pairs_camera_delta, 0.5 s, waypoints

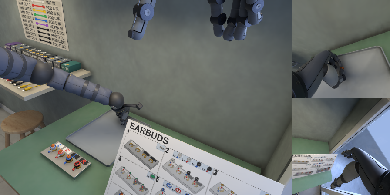R 45 -82 223, -6 87 49, 93 -13 34, 96, tips 15 -12 123, 21 106 124, 4 106 125, -13 107 122, -28 104 102. L -113 134 999, -6 87 49, -14 48 -87, 1, tips 17 -34 106, 18 -56 108, 6 -44 70, -10 -41 62, -21 -40 56. Base. Camera 618, 6 -87 -49

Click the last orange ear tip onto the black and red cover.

R: position x=+0 y=+0 z=+0 | L: position x=+0 y=-9 z=-6 rotation rx=+0.2 ry=+0.6 rz=+0.1 grip=-1 thumb thumb_x=+0 thumb_y=-2 thumb_z=-1 index index_x=+0 index_y=+2 index_z=-1 middle middle_x=+0 middle_y=+0 middle_z=+0 ring ring_x=+0 ring_y=-1 ring_z=+0 little little_x=+0 little_y=+0 little_z=+0 | base forward=+0 left=+0 turn_left=+0.0
